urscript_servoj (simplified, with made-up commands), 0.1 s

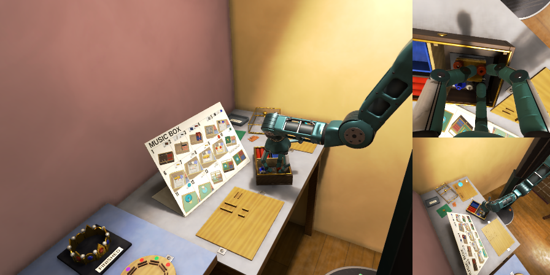R joints 50 17 72 -40 -84 -95, 283 -357 46, 0 0 -100, 68 73 0, 26, tips 0 -17 151, 16 9 153, -25 14 152. Torso joints 823. Base. Camera 727 496 734, -17 -86 -48, -96 25 -10
servoj([0.8811, 0.3024, 1.2499, -0.6985, -1.4743, -1.6609])
rq_move(210)
set_thumb([0.000, -0.017, 0.151])
set_index([0.016, 0.009, 0.153])
set_middle([-0.025, 0.014, 0.152])
set_torso([0.823])
set_base([0.000, 0.000, 0.0000])

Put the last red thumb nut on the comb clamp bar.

servoj([0.8819, 0.3341, 1.1953, -0.7019, -1.5334, -1.5522])
rq_move(215)
set_thumb([0.000, -0.014, 0.152])
set_index([0.014, 0.008, 0.153])
set_middle([-0.025, 0.015, 0.153])
set_base([0.000, 0.000, -0.0002])
